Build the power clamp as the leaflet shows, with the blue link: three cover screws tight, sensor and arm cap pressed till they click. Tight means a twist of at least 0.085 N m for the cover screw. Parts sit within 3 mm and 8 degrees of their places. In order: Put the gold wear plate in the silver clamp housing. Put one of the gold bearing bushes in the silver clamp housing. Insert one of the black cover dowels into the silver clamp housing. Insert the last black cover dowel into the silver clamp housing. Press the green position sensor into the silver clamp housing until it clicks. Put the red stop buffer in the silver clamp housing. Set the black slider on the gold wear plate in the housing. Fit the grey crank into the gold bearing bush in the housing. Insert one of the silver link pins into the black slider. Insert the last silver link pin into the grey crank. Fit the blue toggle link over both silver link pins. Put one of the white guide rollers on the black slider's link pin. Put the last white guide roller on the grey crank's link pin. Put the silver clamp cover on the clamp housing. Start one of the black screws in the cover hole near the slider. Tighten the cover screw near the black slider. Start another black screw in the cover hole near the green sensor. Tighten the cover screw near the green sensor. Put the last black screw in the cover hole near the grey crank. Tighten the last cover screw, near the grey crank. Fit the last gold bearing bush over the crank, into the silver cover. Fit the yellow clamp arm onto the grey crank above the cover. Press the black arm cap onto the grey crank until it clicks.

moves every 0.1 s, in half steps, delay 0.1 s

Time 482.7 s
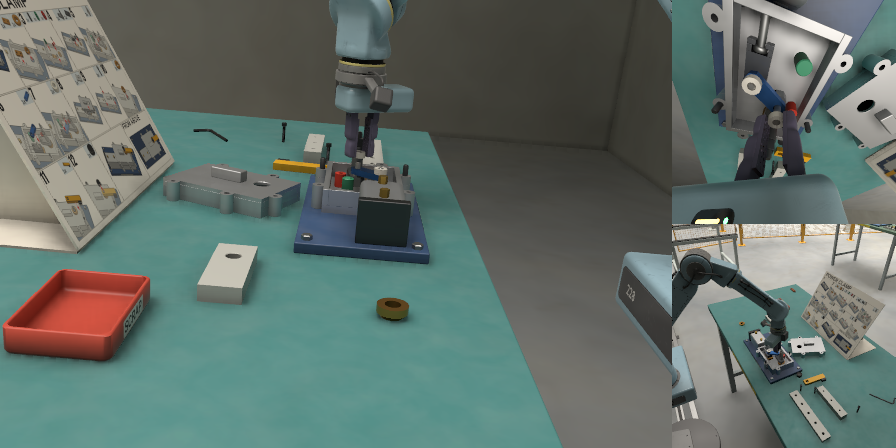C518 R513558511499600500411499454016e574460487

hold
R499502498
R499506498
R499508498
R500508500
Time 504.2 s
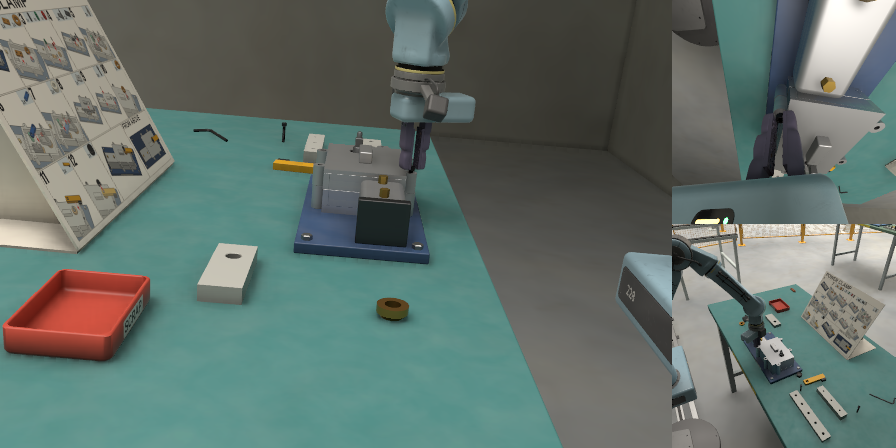C518 R531557495500600500406500465009e586450474

R499502503498618501500
R500502504498618501500
R500502504500618500500
R502502503500616500500
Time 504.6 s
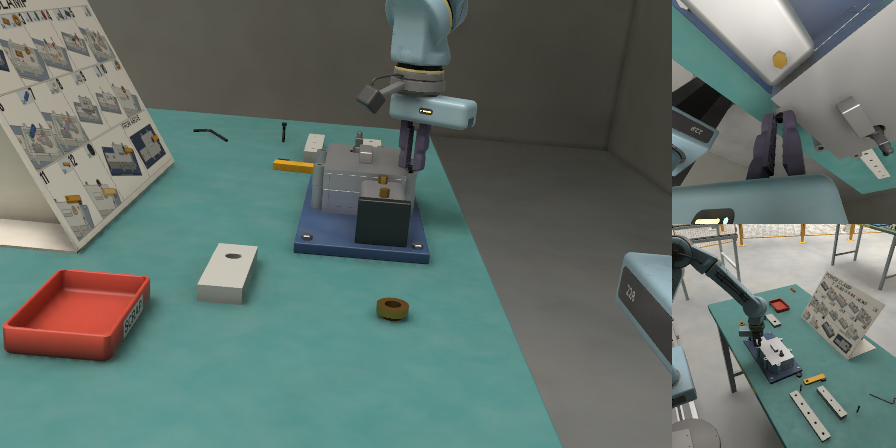C518 R531557496499600499420500560009e583452466

R502502503501610502500e490510467
R502502503501596502500
R501502502500564500500
R500502500500528500500
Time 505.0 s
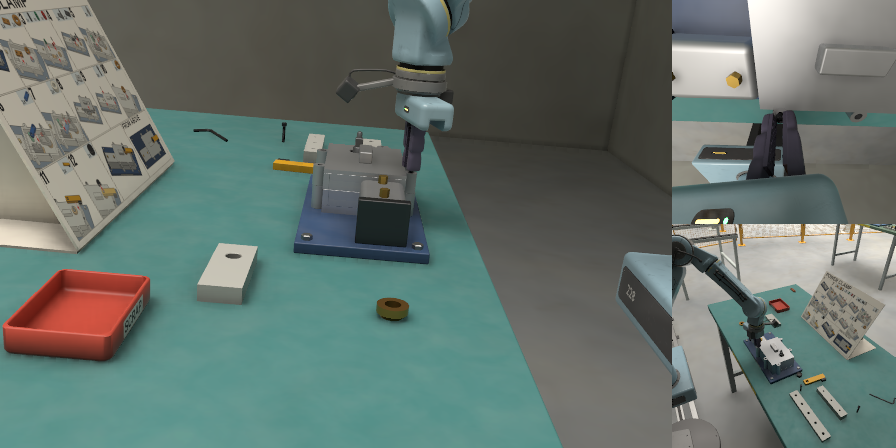C518 R531557497499600500484500599009e581454459

hold
hold
R498500504500460500514
R496500505500420500507
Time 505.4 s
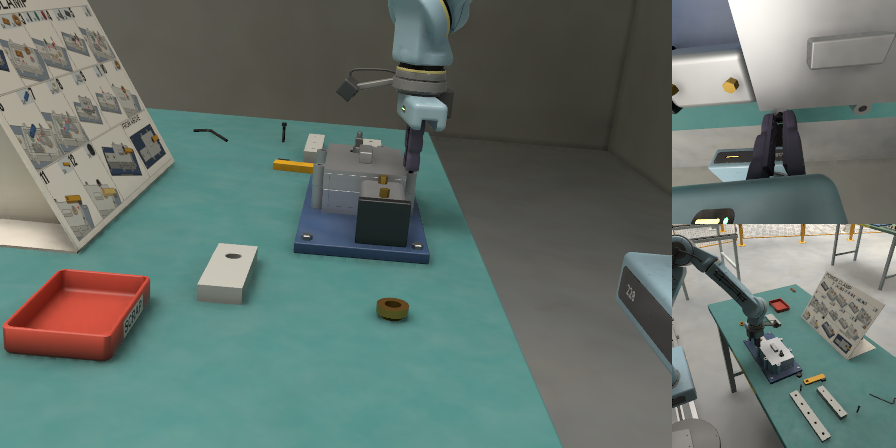C518 R531557497499600500487500599009e580455457

R497500502500398500500
R496498498500386500500
R497498495500382500500
R496498493500382500500
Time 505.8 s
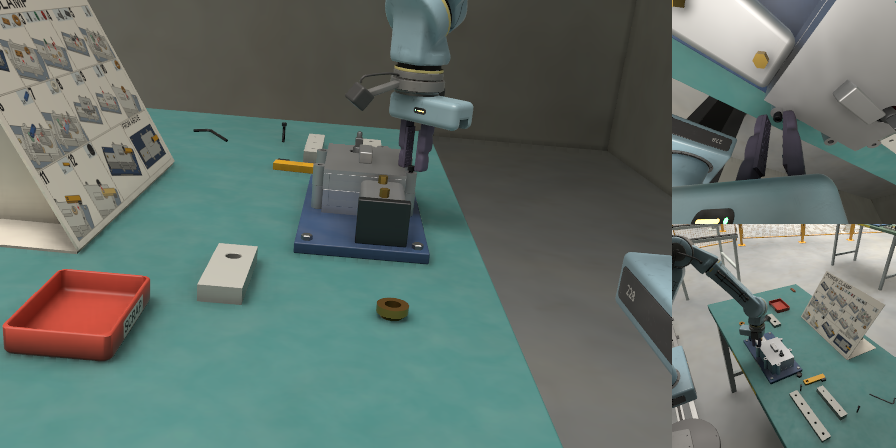C518 R531557497499600500421500561016e582452465

R498500492500382500500
R499500494500384500500
R500500493500382500500
R502500492502382499500
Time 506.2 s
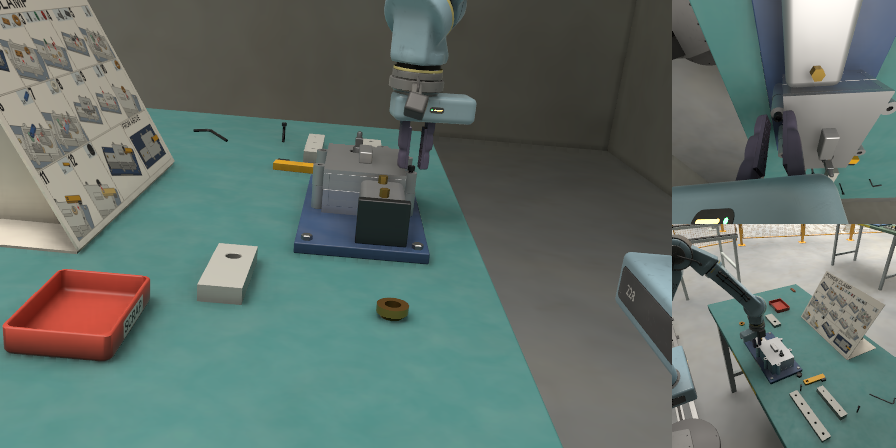C518 R530557495499600500403499477016e585451472

R506500494502382499500
R507500496499382498500
R507500496499384498500
R508500498500380500500
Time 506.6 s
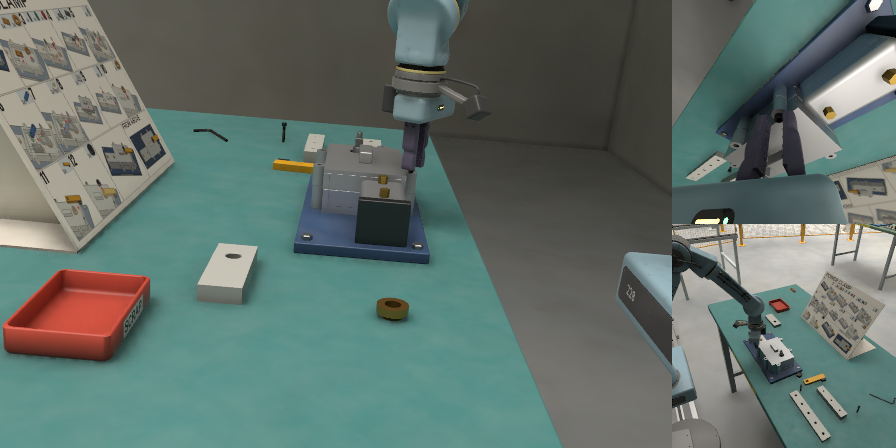C518 R531557494500600500456500410016e587450479

R509500499500382500500
R507500503500384500500
R507500503500386500500
R507500503500386500500
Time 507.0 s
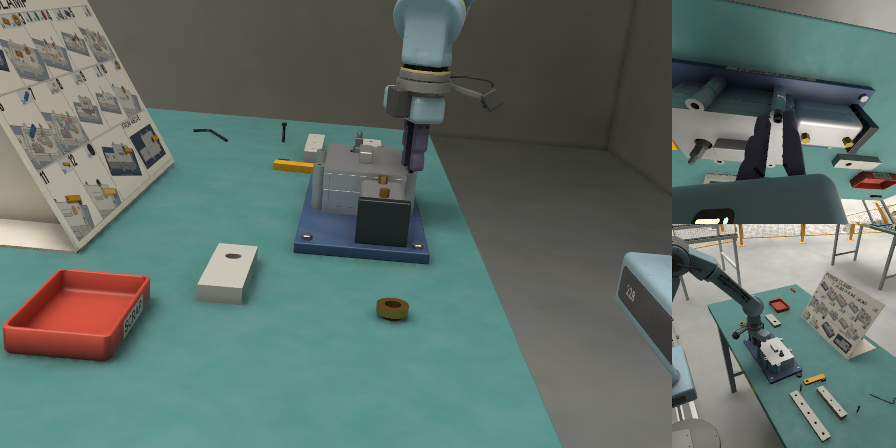C518 R533557494500600500543500410016e590449485

R505500504500388500500
R504502507500390500500
R502500508500390500500
R500500507500386500500
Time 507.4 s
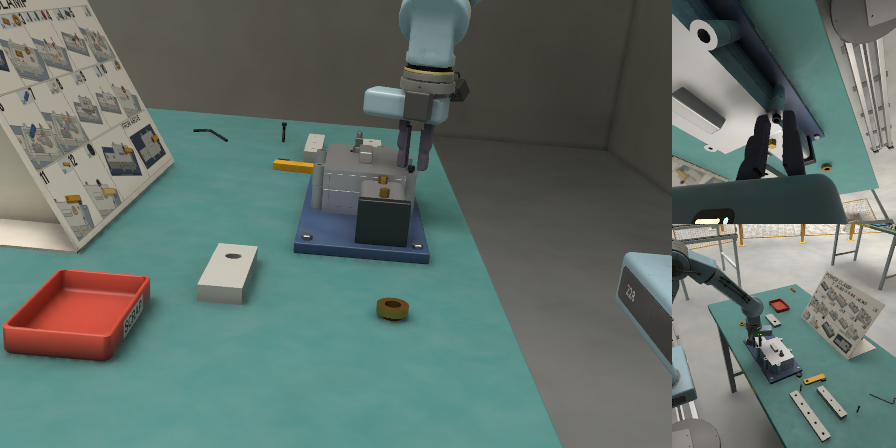C518 R534557495500600501596501472016e592449492

R498500508499388498500
R498500508499390498500
R497500507500394500500
R498500504500402500484
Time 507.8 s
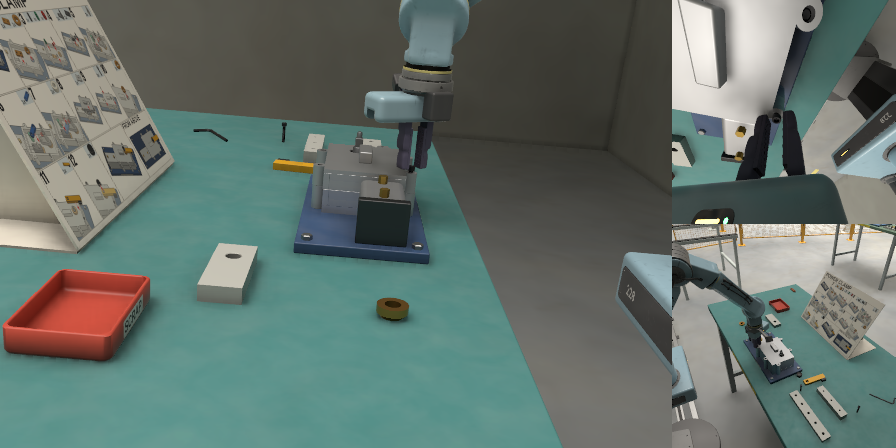C518 R534557497500600501585500553016e593451500

R496500500499430498500
R495500499497468499500
R499500498500518500500
R503500498500564500500
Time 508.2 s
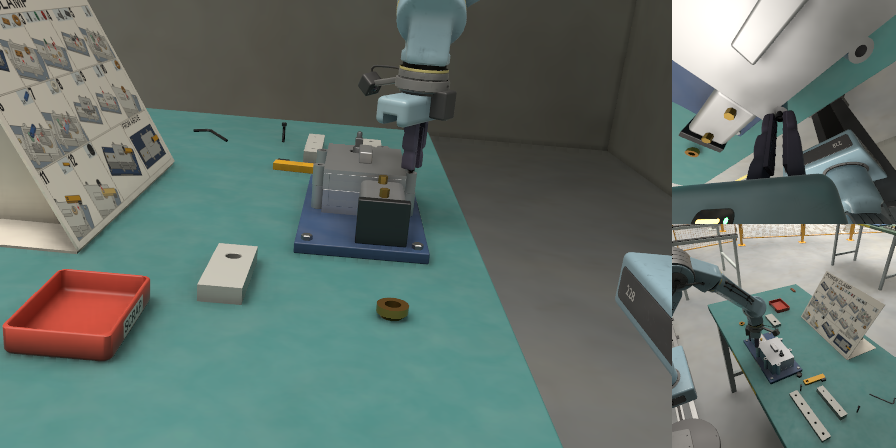C518 R532557496500600500557500582008e593453504

R503500498500594500500
R503500498500610500500
R503500498502616499500
R503500498502616499500
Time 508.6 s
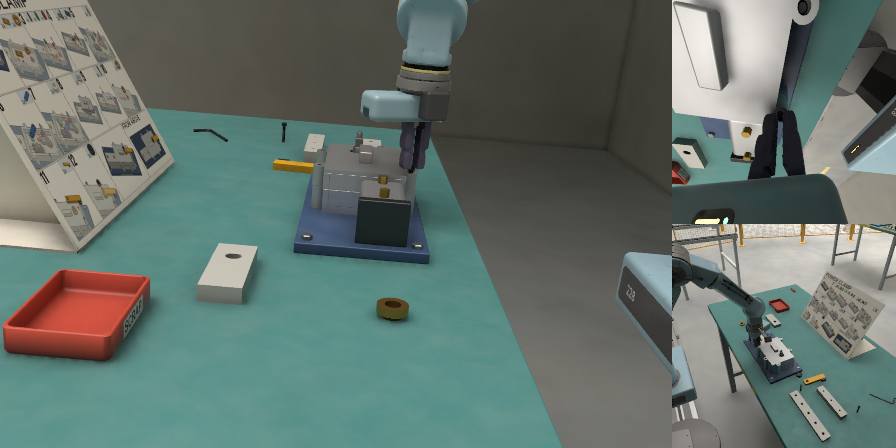C518 R533557496500600500596500526007e593451499

R502500496500614500500
R501500497500614500500
R501500497500616500500
R501500497502616499500
